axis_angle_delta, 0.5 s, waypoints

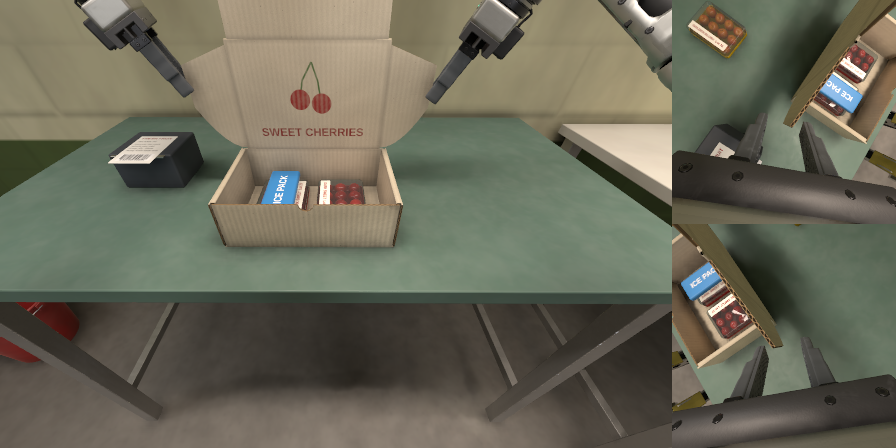R 593 -164 187, 18 43 -89, 92 -38 0, 40. L 596 243 196, 16 -42 -89, -93 -37 0, 40. Base. Head 0 41. Camera 124 0 310, 75 0 -66, 0 -100 0

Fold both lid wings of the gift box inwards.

right position: 0.0 1.5 -0.5; rotation: 0.51 -0.19 0.84 0.2; gripper: 1.6
left position: 0.0 -1.5 -0.4; rotation: -0.98 0.04 -0.21 0.1; gripper: 1.6
base: 0.0 0.0 0.0
